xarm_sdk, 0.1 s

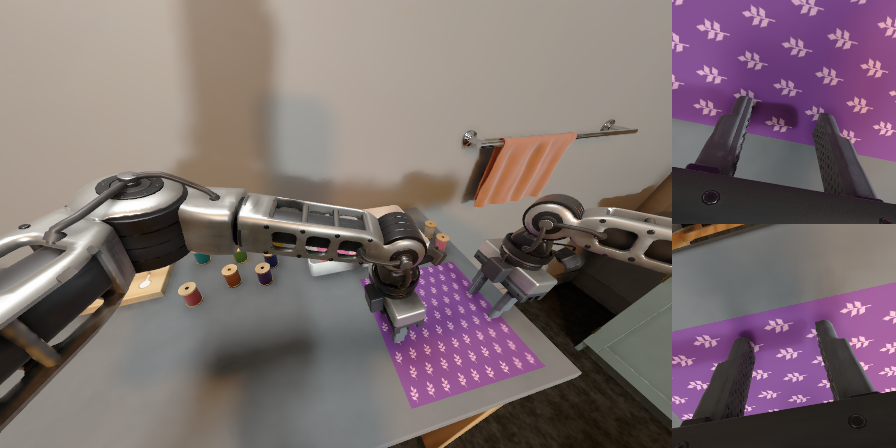R 359 -353 19, -1 12 -99, -100 -9 0, 47. L 339 -147 20, 1 -12 -99, -100 -10 0, 47. Base. Camera 126 -12 423, 79 -11 -60, -14 -99 0
right.set_servo_cartesian([358.6, -353.4, 18.9, -179.9, 7.1, -84.7])
right.set_gripper_position(360)
left.set_servo_cartesian([339.3, -147.2, 20.4, -180.0, -6.9, -84.4])
left.set_gripper_position(359)
base.move(0.0, 0.0, 0.0)

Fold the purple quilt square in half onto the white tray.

right.set_servo_cartesian([358.4, -353.5, 16.0, -179.8, 7.0, -84.7])
left.set_servo_cartesian([339.2, -147.3, 17.6, -179.9, -7.0, -84.4])
base.move(-0.1, 0.0, 0.0)
